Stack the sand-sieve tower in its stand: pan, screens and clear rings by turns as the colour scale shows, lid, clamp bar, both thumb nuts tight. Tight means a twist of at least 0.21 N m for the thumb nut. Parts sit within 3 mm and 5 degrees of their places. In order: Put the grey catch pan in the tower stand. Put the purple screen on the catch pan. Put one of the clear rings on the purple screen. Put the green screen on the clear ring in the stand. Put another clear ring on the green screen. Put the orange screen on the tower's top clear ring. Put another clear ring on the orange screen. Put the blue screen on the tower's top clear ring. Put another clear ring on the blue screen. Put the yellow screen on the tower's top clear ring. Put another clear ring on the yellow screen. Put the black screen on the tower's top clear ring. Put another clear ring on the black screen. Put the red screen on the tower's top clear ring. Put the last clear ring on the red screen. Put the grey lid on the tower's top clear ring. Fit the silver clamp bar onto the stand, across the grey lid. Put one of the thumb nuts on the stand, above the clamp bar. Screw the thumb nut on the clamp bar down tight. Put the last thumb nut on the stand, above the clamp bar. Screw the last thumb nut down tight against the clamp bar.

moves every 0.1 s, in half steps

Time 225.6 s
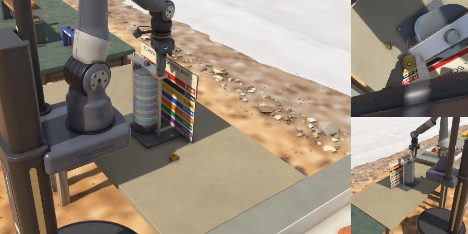C533 R494669591501600500477500597029e450555545

R497498495501612502500
R495498496501610502500
R496498498501610502500
R496498498501612502500
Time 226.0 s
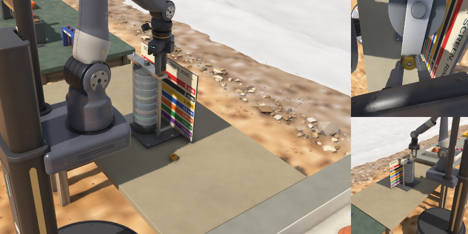C533 R494669591500600500556500583029e450555544

R496498498501612502500
R496498498501612502500
R496498498501610502500
R498498497501610502500
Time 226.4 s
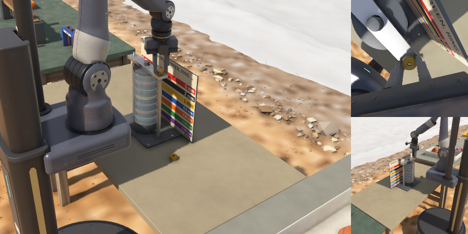C533 R494670591500600500599500514029e450555544

R498498497501610502500
R498498497501604502500
R499498498499566503500
hold
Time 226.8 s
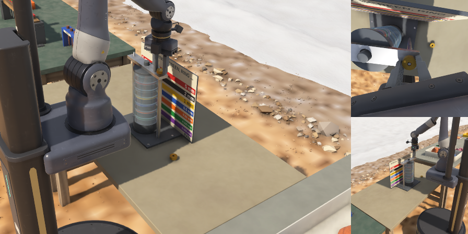C533 R494670591500600500586500449029e450555545

R499498498500504500500
hold
hold
R499498498500488500510
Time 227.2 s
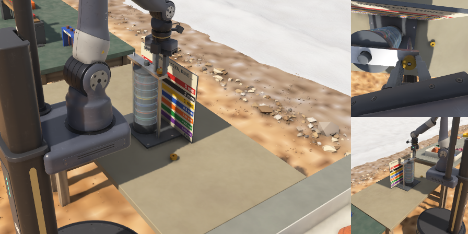C533 R494670591500600500585500447029e450555545

R499498498500472500507
R499498498500438500500
R499498498500408500500
R501500497500394500500
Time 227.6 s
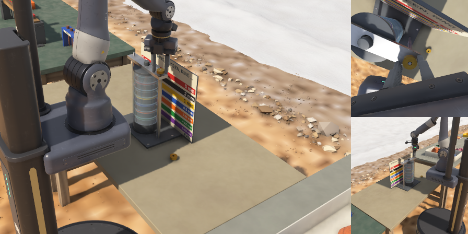C533 R493669591500600500599500488036e450555544

R502500499499390498500
R500500500499390498500
R500498500500392500500
R501498497500392500500
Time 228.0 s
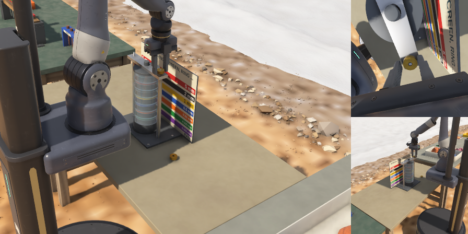C533 R493669591500600500576500565036e450555544

R501500497500390500500
R499500498500390500500
R500500500500392500500
R500500500500390500500
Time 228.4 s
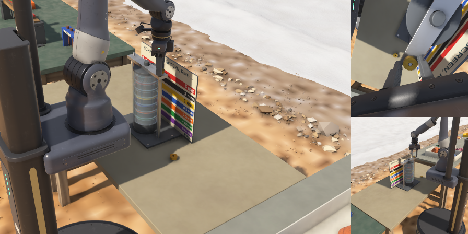C533 R493669591500600500505500600036e450555544

R500500500500390500500
R501498497500392500500
R501498497500390500500
R499500498499390498500
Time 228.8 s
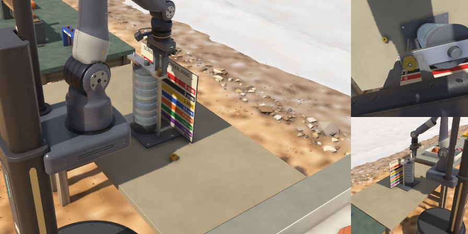C533 R493669590500600500429500571036e450555544

R500500500499390498500
R500498500500390500500
R501500497500390500500
R501500497500392500500
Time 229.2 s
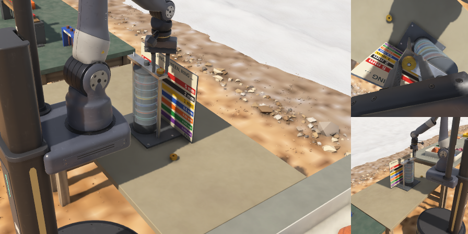C533 R493669591500600500400500496036e450555544

R500500500500390500500
R500498500500392500500
R499498498502390499500
R501500497502390499500
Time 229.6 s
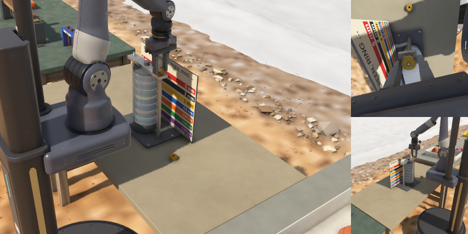C533 R493669591500600500435500424036e449555544

R501500497499390498500
R500500500499390498500
R500500500500390500500
R502500499500390500500
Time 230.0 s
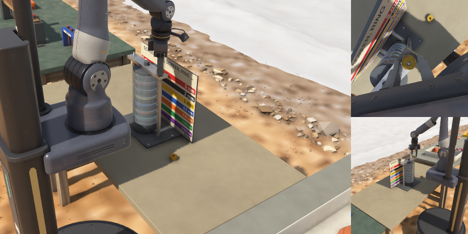C533 R493669591500600500512500401036e450555545

R501498497500400500484
R499498498
R500500500502506499500
R501500497500558500500
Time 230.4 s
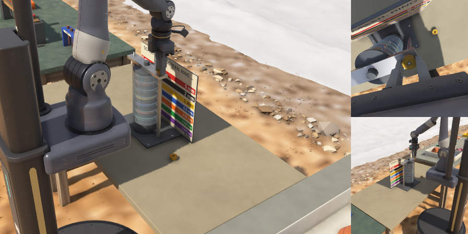C533 R493669591500600500549500413028e450555544

R501500497500592500500
R501500497500608500500
R501500497500610500490
R500500496501612502500
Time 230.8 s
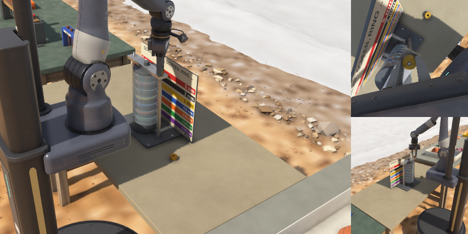C533 R493669591500600500477500403027e450555544

R500500496501612502500
R500500496501610502500
R500498496500610500500
R500498496501612502500
